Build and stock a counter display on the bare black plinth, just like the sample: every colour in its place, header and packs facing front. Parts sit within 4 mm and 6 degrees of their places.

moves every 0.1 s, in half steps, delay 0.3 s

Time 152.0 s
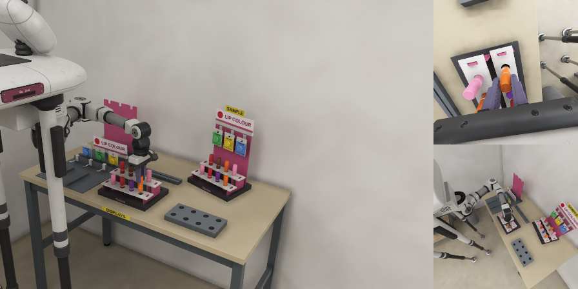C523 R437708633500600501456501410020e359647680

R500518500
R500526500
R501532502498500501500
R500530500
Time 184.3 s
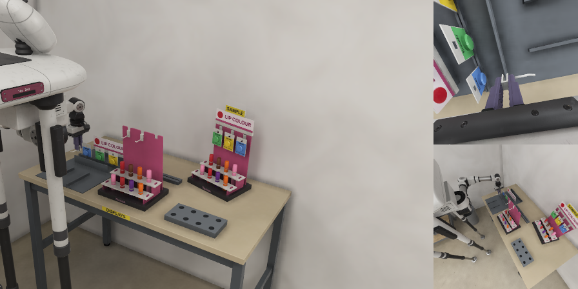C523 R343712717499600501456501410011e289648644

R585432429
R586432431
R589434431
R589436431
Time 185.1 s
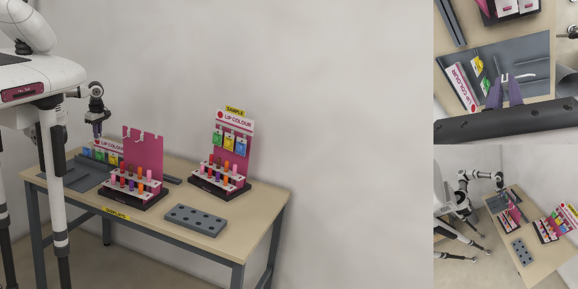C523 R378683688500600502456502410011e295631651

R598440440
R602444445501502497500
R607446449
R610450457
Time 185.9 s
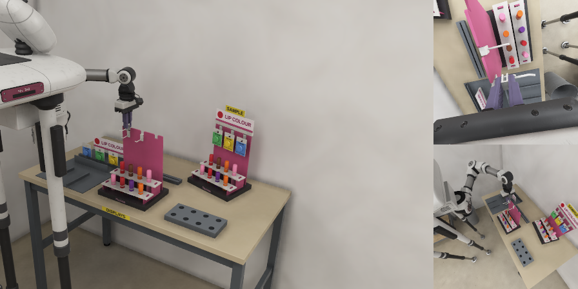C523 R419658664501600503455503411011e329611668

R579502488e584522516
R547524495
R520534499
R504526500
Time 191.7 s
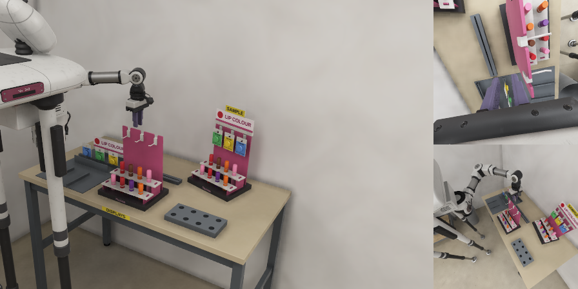C523 R422664684501600503455503411022e332619672

R404566568498500501500
R404566568
R405564569
R405564569e459542476
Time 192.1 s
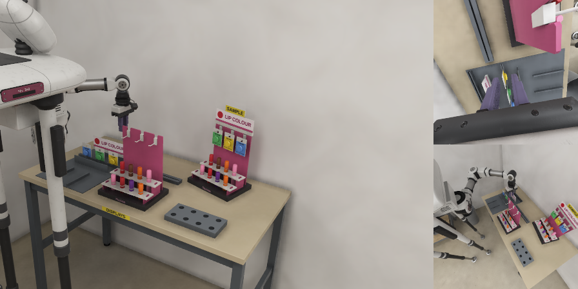C523 R402678699501600503455503411022e317628667

R405562569
R408564566
R415568562499498503500
R436568547
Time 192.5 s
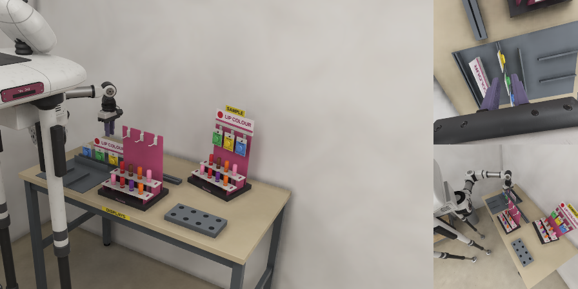C523 R382691714501600501455502411022e306637662

R466562526
R491544509
R498520501
R502504499
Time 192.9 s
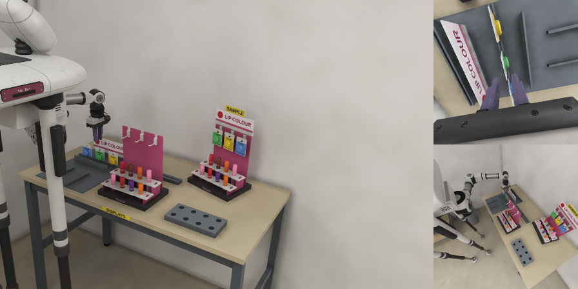C523 R365704725500600500456500410022e303644659

hold
hold
R501518502500502500500
R501536502
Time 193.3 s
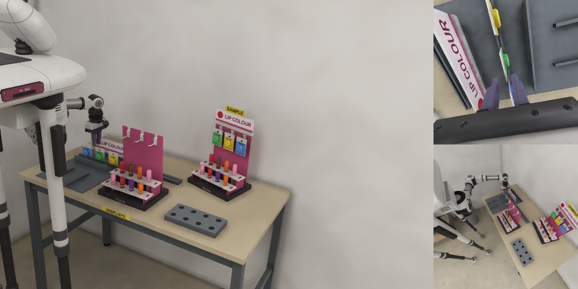C523 R363711727499600501456500410022e303647659

R502540499
R502530499500500500478
R500518500
hold
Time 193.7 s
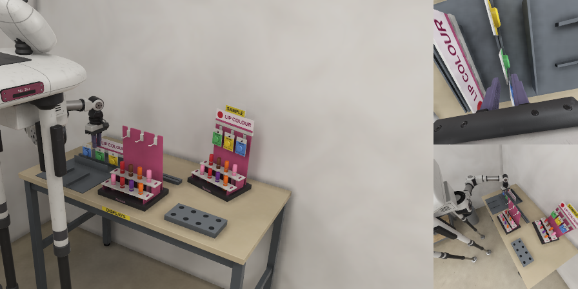C523 R363715727499600501455500410022e303648659

hold
hold
hold
R500496500
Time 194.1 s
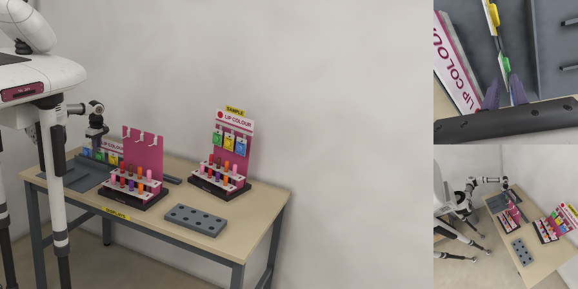C523 R363719727499600501455500410014e304650659

R500476500
R501454497
R508438485
R517434467e486476489
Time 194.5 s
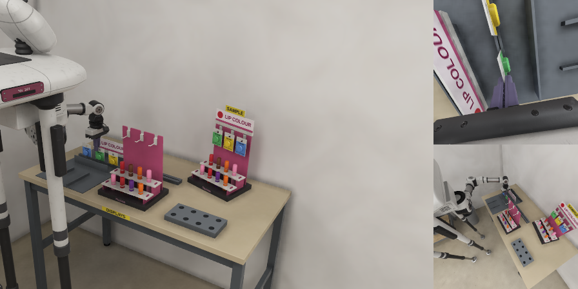C523 R363719727499600501455500410001e304650659

R531432440e482474487
R542434419502500499500
R550438406
R549444400501500497500
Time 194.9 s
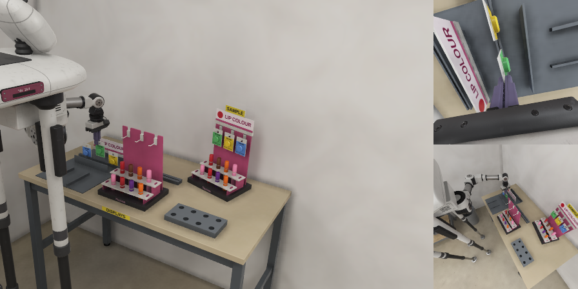C523 R365707724499600501455500411001e302645659

R550448397
R549450396
R551454395500500500500
R550456395501500497500
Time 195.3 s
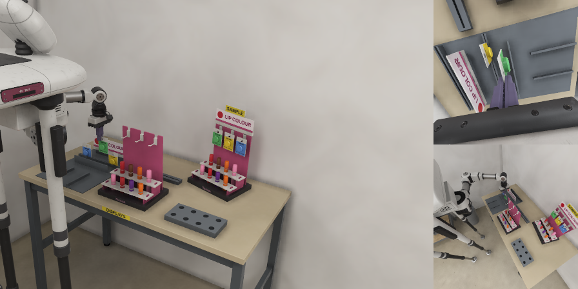C523 R374694705500600503455502411001e298639655

R553456396501500497500
R556454396
R556456401
R556460410499500498500
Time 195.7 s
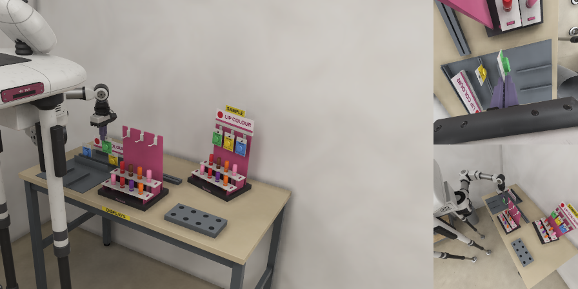C523 R384685684501600504455504411001e298632654

R553468436501500497500
R549478464
R538494497
R528504520
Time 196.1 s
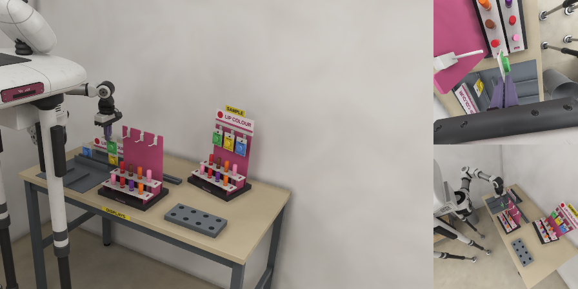C523 R396676664502600505455505411001e304625658

R514504520
hold
hold
R500500500
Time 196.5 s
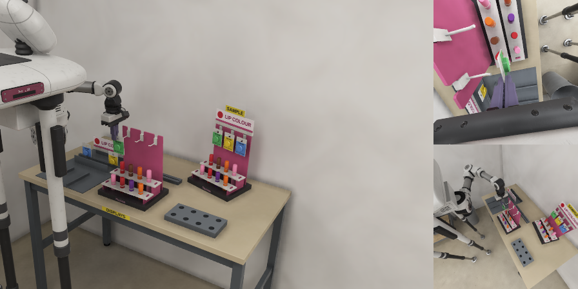C523 R404673661502600505455506411001e312621663

R501502502
R504502509
R508500516500498500500
R512502521
R513504522
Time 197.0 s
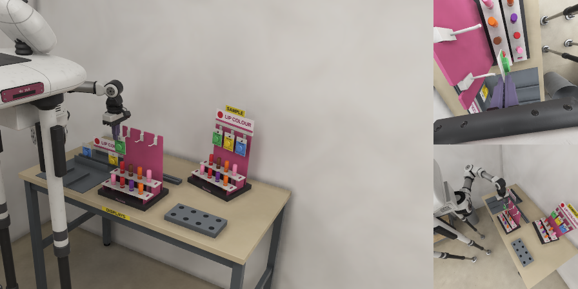C523 R405674662503600505455506411001e313622663

R512504525
R512502525
R511504522
R508506516
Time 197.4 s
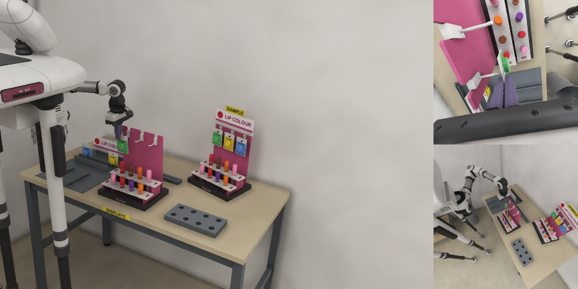C523 R407674666503600505456505410001e315622665

R504504509502500499500
hold
hold
R500500500500500500512
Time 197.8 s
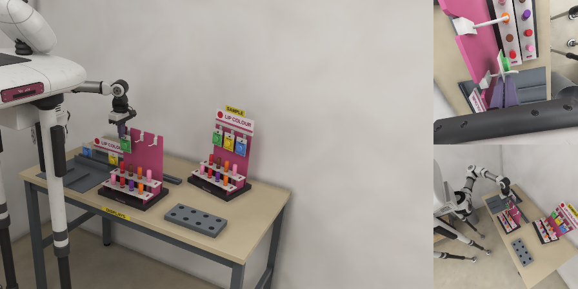C523 R409675671503600505456505410001e317623666

hold
hold
hold
hold
hold
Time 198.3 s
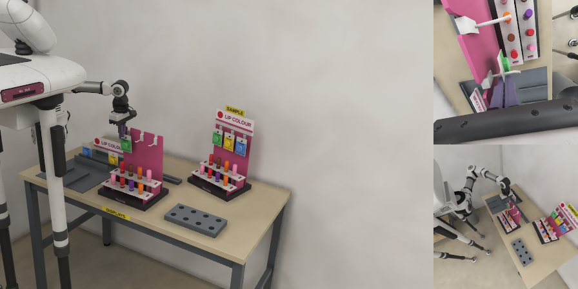C523 R409675671503600505456506410001e317623666

R499496498
R498476496
R497450495
R497428495
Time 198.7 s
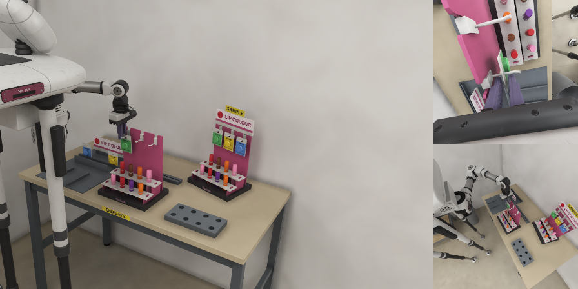C523 R409675671503600505456506410013e317623666

R495420498
R489440514
R479470535498500501503
R466510562
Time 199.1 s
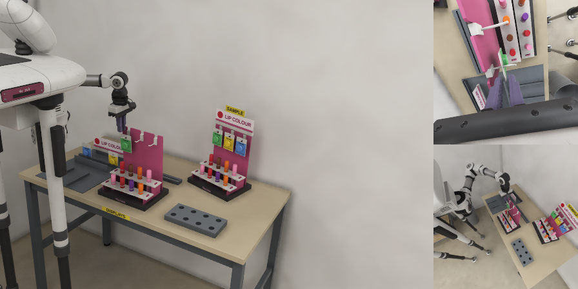C523 R409664670503600506456506410013e317618665

R456544582498500501505
R454576587496500502500
R458594586
R462604581
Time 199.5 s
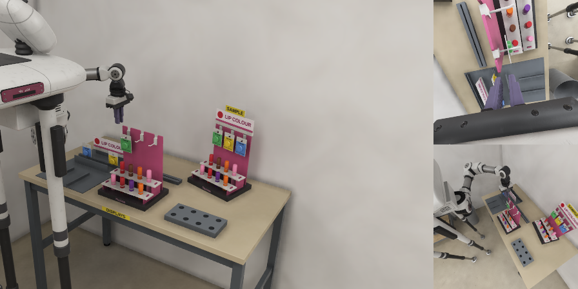C523 R403660679503600505456505410015e314617663

R463606579499500503504
R459604580e493560504
R458602581498500501500e495560503
R457600579498500501500e499554503
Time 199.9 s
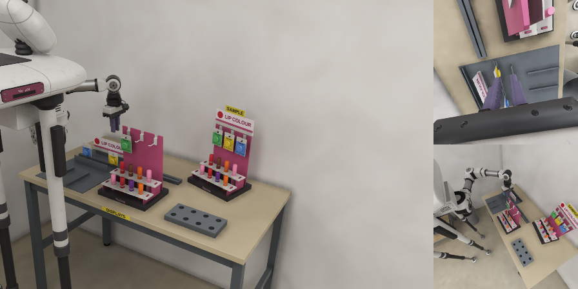C523 R394680696502600502456503410022e309629663

R461594571
R476580546
R487562520
R496536504
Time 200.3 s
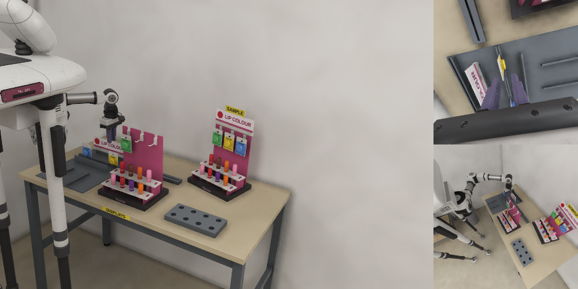C523 R385701713500600500456500410022e309641664

hold
hold
R502500499
hold
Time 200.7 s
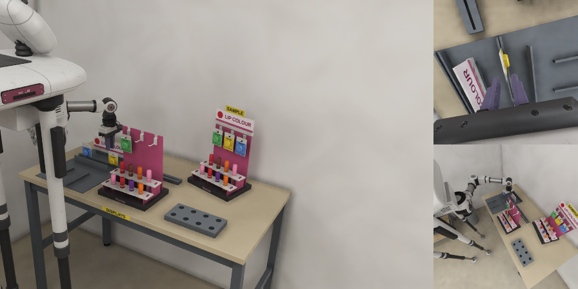C523 R383711717500600501456501410022e309647664

hold
R501520502
R499538503498502501500
R500542500
R501530502500500500478
R500518500
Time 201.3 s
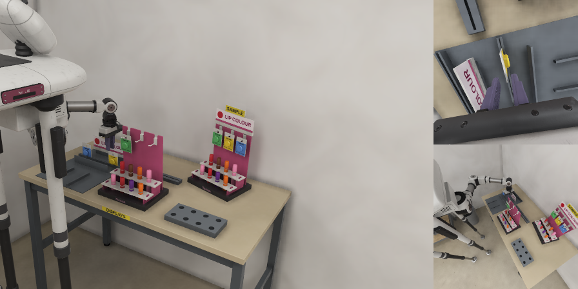C523 R383712717500600501456501410022e309648664

hold
hold
hold
hold
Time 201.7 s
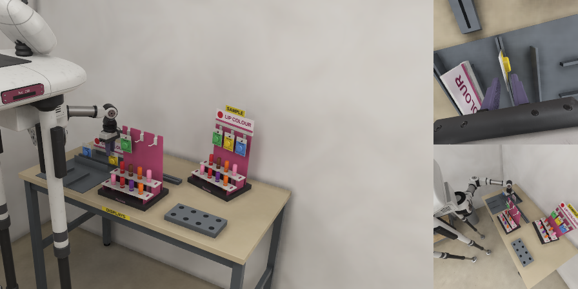C523 R383719718500600500456500410022e310651664

R500494500
R500476500
R501452497
R498430483
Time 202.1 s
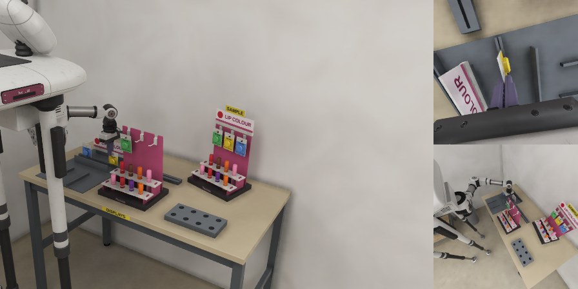C523 R383719717500600500456500410001e310651664

R497418462e478462486
R492416435502500499500
R493418414
R496424402
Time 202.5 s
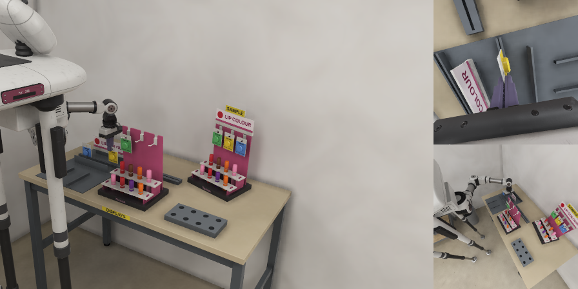C523 R383711716500600500456500410001e309646664

R507430396500500500500
R521438394502500499500
R534446392e497474495
R547454392
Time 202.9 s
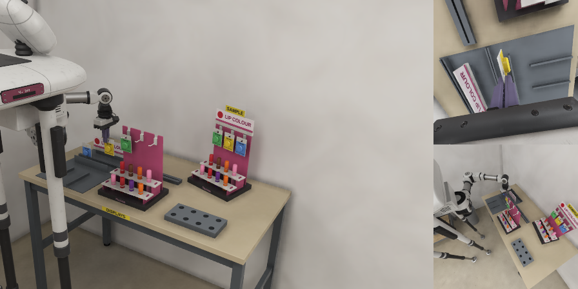C523 R382693700501600502456502410001e301638657

R559462395499500498500
R570468398501500497500
R577468404
R585470411
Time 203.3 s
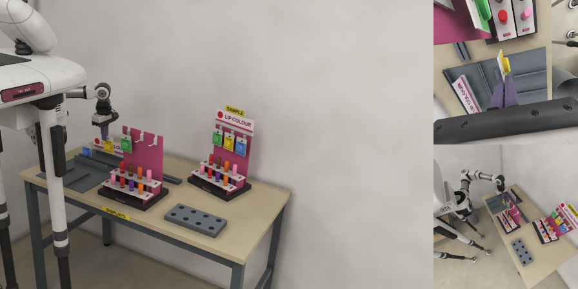C523 R387683680501600503456503410001e300631656

R592476423500500500500
R587484446
R576490473501500497500
R555500504
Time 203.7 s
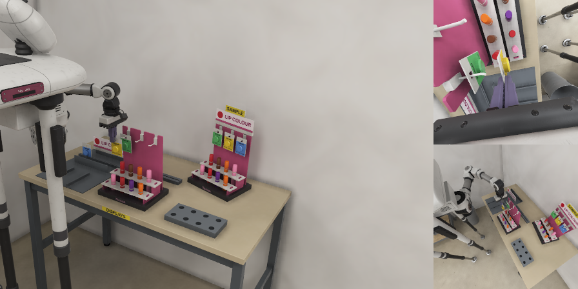C523 R401676660502600505456505410001e313623664

R536506522
R517506521
hold
hold
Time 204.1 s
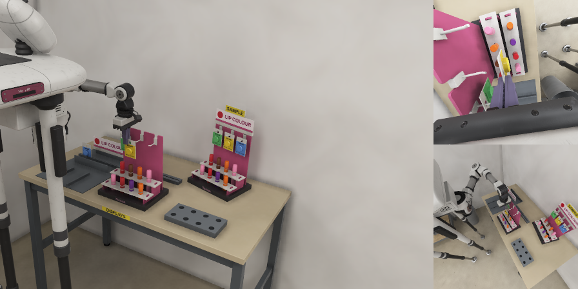C523 R419673651502600505456506410001e330617671

hold
hold
R504500509
R508500516
